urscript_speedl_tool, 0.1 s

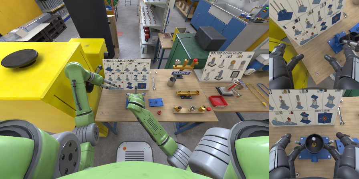R 7 608 370, -1 72 69, 100 0 1, 125, tips 18 -72 147, 18 69 145, -18 35 147, -18 -33 147. L -213 520 423, 29 86 41, 82 0 -57, 126, tips 18 85 141, 18 -84 142, -18 -39 147, -18 39 147. Base. Head 0 55. Camera 751, 0 82 57, 100 0 0

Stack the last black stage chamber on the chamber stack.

speedl(in_tool([-0.002, -0.001, 0.008, 0.00, 0.00, 0.00]), a=5) # right
rq_move(2) # right
set_thumb([0.000, 0.000, 0.000]) # right
set_index([0.000, 0.000, 0.000]) # right
set_middle([0.000, 0.000, 0.000]) # right
set_ring([0.000, 0.000, 0.000]) # right
speedl(in_tool([0.000, 0.000, 0.000, 0.00, 0.00, 0.00]), a=5) # left
rq_move(0) # left
set_thumb([0.000, 0.000, 0.000]) # left
set_index([0.000, 0.000, 0.000]) # left
set_middle([0.000, 0.000, 0.000]) # left
set_ring([0.000, 0.000, 0.000]) # left
set_base([0.000, 0.000, 0.00])
set_head([0.00, 0.00])
